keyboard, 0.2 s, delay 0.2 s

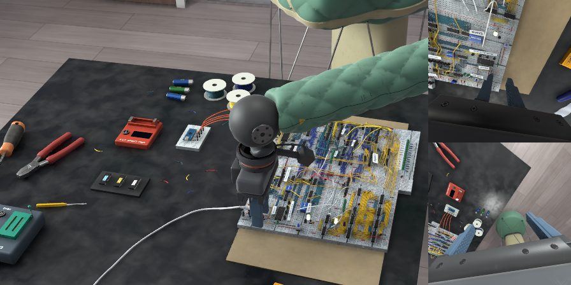R -274 592 1559, 0 100 0, -45 0 89, 110. L 15 879 970, 0 100 0, -31 0 -95, 28. Camera 919, -5 59 81, 100 8 0

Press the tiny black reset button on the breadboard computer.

L> f5
